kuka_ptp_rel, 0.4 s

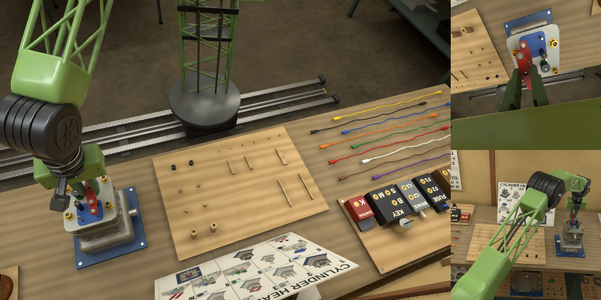R joints 15 60 58 0 62 -33, 1070 -276 252, 0 1 -100, 30 -95 -1, 17. Torso joints 853. Base. Camera 1339 -40 864, -53 9 -85, 4 100 9

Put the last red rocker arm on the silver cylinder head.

PTP_REL {A1 1.35, A2 2.69, A3 -6.31, A4 0.00, A5 3.61, A6 -1.34}
GRIP(0.4)
